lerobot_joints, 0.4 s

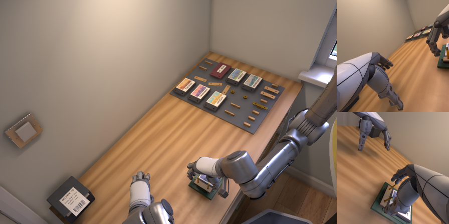R joints 5 7 -59 104 -30 -92 75, 439 -13 61, 2 -1 -100, 96 -29 3, 75, tips 11 5 134, 26 97 135, 7 96 135, -10 44 66. L joints 29 37 -51 93 71 -31 -21, 610 87 66, 5 -33 -94, -53 79 -31, 104, tips 9 10 133, 25 -112 135, 6 -113 135, -11 -113 131. Torso joints 905. Base. Camera 342 416 956, 28 -60 -75, -94 -33 -9
{"right_j1.pos": 5.3, "right_j2.pos": 6.8, "right_j3.pos": -59.2, "right_j4.pos": 104.2, "right_j5.pos": -29.7, "right_j6.pos": -91.5, "right_j7.pos": 74.9, "right_grip.pos": 73, "right_thumb_x.pos": 11.1, "right_thumb_y.pos": 4.9, "right_thumb_z.pos": 133.7, "right_index_x.pos": 25.9, "right_index_y.pos": 96.6, "right_index_z.pos": 135.4, "right_middle_x.pos": 7.1, "right_middle_y.pos": 96.5, "right_middle_z.pos": 135.4, "right_ring_x.pos": -10.4, "right_ring_y.pos": 44.3, "right_ring_z.pos": 66.3, "left_j1.pos": 29.2, "left_j2.pos": 37.5, "left_j3.pos": -51.0, "left_j4.pos": 92.8, "left_j5.pos": 70.9, "left_j6.pos": -31.1, "left_j7.pos": -20.7, "left_grip.pos": 100, "left_thumb_x.pos": 8.8, "left_thumb_y.pos": 9.9, "left_thumb_z.pos": 133.1, "left_index_x.pos": 24.9, "left_index_y.pos": -112.4, "left_index_z.pos": 134.9, "left_middle_x.pos": 6.5, "left_middle_y.pos": -112.6, "left_middle_z.pos": 135.3, "left_ring_x.pos": -11.3, "left_ring_y.pos": -113.3, "left_ring_z.pos": 131.3, "t1.pos": 905.1, "forward.pos": 0.0, "left.pos": 0.0, "turn_left.pos": 0.0}

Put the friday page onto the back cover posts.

{"right_j1.pos": 4.6, "right_j2.pos": 12.1, "right_j3.pos": -54.7, "right_j4.pos": 114.8, "right_j5.pos": -26.4, "right_j6.pos": -95.0, "right_j7.pos": 69.0, "right_grip.pos": 73, "right_thumb_x.pos": 11.1, "right_thumb_y.pos": 5.6, "right_thumb_z.pos": 133.7, "right_index_x.pos": 25.9, "right_index_y.pos": 96.9, "right_index_z.pos": 135.4, "right_middle_x.pos": 7.0, "right_middle_y.pos": 97.2, "right_middle_z.pos": 135.4, "right_ring_x.pos": -10.4, "right_ring_y.pos": 43.7, "right_ring_z.pos": 71.4, "left_j1.pos": 29.2, "left_j2.pos": 37.4, "left_j3.pos": -51.0, "left_j4.pos": 92.8, "left_j5.pos": 70.7, "left_j6.pos": -31.2, "left_j7.pos": -20.6, "left_grip.pos": 100, "left_thumb_x.pos": 8.8, "left_thumb_y.pos": 9.9, "left_thumb_z.pos": 133.1, "left_index_x.pos": 24.9, "left_index_y.pos": -112.4, "left_index_z.pos": 134.9, "left_middle_x.pos": 6.5, "left_middle_y.pos": -112.6, "left_middle_z.pos": 135.3, "left_ring_x.pos": -11.3, "left_ring_y.pos": -113.3, "left_ring_z.pos": 131.3, "t1.pos": 905.3, "forward.pos": 0.0, "left.pos": 0.0, "turn_left.pos": 0.0}
